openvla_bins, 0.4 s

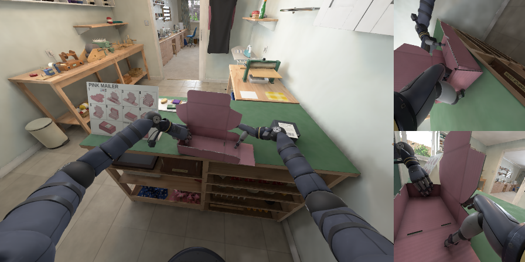R 184 36 724, -67 55 50, -49 -83 26, 96, tips 19 -12 123, 20 101 126, 4 105 125, -13 105 121, -28 103 103. L -78 52 728, 6 37 93, -98 -17 13, 9, tips 16 -37 123, 21 -61 124, 4 -61 123, -12 -61 120, -27 -60 109. Base. Head 2 42. Camera 549, 0 -74 -67

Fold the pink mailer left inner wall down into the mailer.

128 128 128 128 128 128 254 127 129 128 128 128 128 128 128 128 128 128 128 128 128 128 132 115 137 179 147 119 43 128 133 128 128 127 128 128 127 129 128 126 129 128 123 128 128 128 128 128 128
